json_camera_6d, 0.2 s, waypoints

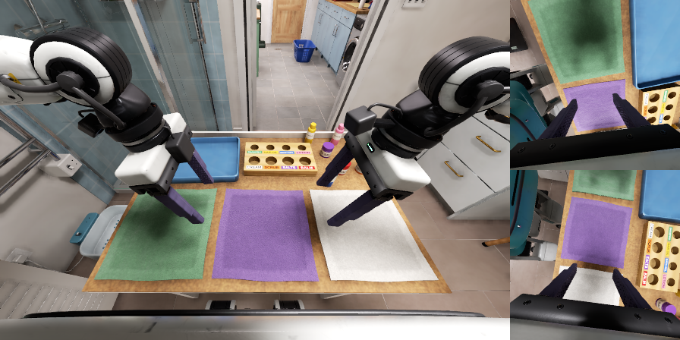R 161 65 370, -22 62 75, 0 -77 64, 86. L -114 59 367, 22 64 74, 4 -76 64, 86. Base. Head 0 50. Camera 472, 0 -64 -76
{"right": {"position": [0.161, 0.065, 0.370], "rotation": [-0.975, -0.145, -0.168, 0.004, -0.767, 0.642], "gripper": 0.086}, "left": {"position": [-0.114, 0.059, 0.367], "rotation": [-0.975, 0.109, 0.194, 0.042, -0.764, 0.644], "gripper": 0.086}, "base": [0.000, 0.000, 0.000], "head": [-0.002, 0.871]}

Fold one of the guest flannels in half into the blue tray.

{"right": {"position": [0.161, 0.071, 0.376], "rotation": [-0.975, -0.158, -0.157, 0.021, -0.767, 0.641], "gripper": 0.081}, "left": {"position": [-0.108, 0.065, 0.377], "rotation": [-0.975, 0.120, 0.189, 0.031, -0.764, 0.644], "gripper": 0.081}, "base": [0.000, 0.000, 0.000], "head": [-0.001, 0.871]}
